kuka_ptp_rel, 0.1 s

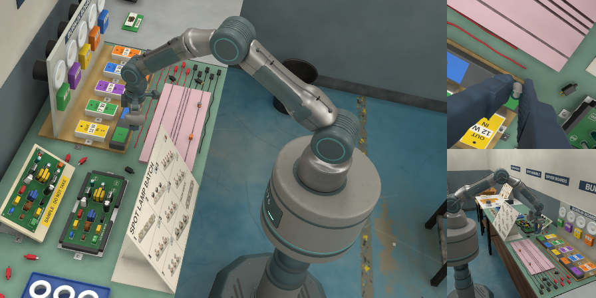R joints 35 56 79 0 45 -28, 565 -375 107, -1 1 -100, 12 99 1, 12. Torso joints 277. Base. Camera 771 1005 1523, -25 -64 -73, -96 22 15

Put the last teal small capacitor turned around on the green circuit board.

PTP_REL {A1 -1.81, A2 0.88, A3 -1.93, A4 0.00, A5 0.98, A6 10.50}
GRIP(8.7)
